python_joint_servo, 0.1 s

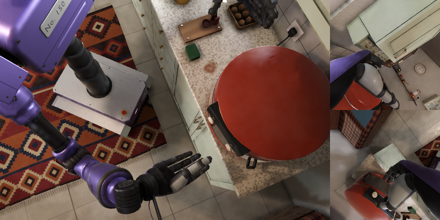R joints 36 18 5 107 55 -97 143, 873 -313 236, 60 80 -1, 10 -9 -99, 98, tips 26 20 217, 37 144 220, 7 143 219, -22 144 213, -48 148 192. L joints 120 65 -117 126 -22 -24 -148, 774 186 511, 28 -96 8, -96 -28 -1, 168, tips 26 18 216, 37 -182 218, 7 -183 219, -22 -184 213, -49 -181 180. Torso joints 451. Camera 736 -404 1212, -9 23 -97, 92 39 1
right.servo_j([0.634, 0.321, 0.089, 1.865, 0.963, -1.686, 2.491])
right.gripper.move(0.098)
right.move_thumb(0.026, 0.020, 0.217)
right.move_index(0.037, 0.144, 0.220)
right.move_middle(0.007, 0.143, 0.219)
right.move_ring(-0.022, 0.144, 0.213)
right.move_little(-0.048, 0.148, 0.192)
left.servo_j([2.094, 1.139, -2.038, 2.199, -0.385, -0.424, -2.579])
left.gripper.move(0.168)
left.move_thumb(0.026, 0.018, 0.216)
left.move_index(0.037, -0.182, 0.218)
left.move_middle(0.007, -0.183, 0.219)
left.move_ring(-0.022, -0.184, 0.213)
left.move_little(-0.049, -0.181, 0.180)
torso.move(0.451)

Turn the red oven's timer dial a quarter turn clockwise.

right.servo_j([0.611, 0.345, 0.129, 1.882, 1.007, -1.706, 2.469])
right.gripper.move(0.100)
right.move_thumb(0.026, 0.019, 0.217)
right.move_index(0.037, 0.145, 0.220)
right.move_middle(0.007, 0.144, 0.219)
right.move_ring(-0.022, 0.147, 0.213)
right.move_little(-0.048, 0.149, 0.192)
left.servo_j([2.095, 1.138, -2.040, 2.200, -0.382, -0.427, -2.581])
